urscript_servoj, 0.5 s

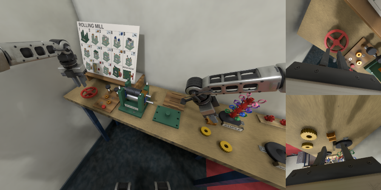R joints 100 44 -126 107 -102 101 -14, 379 -343 897, -16 -65 -74, 97 -24 0, 44. L joints 100 38 -117 52 -70 79 10, 575 356 941, 0 0 -100, 0 -100 0, 24. Torso joints 414. Base. Camera 122 -1 1291, 72 -1 -70, -1 -100 0
servoj([1.7421, 0.7723, -2.1906, 1.8702, -1.7759, 1.7693, -0.2381]) # right
rq_move(152) # right
servoj([1.7437, 0.6626, -2.0450, 0.9154, -1.2283, 1.3723, 0.1818]) # left
rq_move(200) # left
set_torso([0.414])
set_base([0.000, 0.000, 0.0000])

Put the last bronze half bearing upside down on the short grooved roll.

servoj([1.6705, 0.7301, -2.2331, 1.8139, -1.8121, 1.6895, -0.2105]) # right
servoj([1.7426, 0.6625, -2.0451, 0.9156, -1.2285, 1.3709, 0.1821]) # left
set_base([0.000, 0.000, 0.0002])
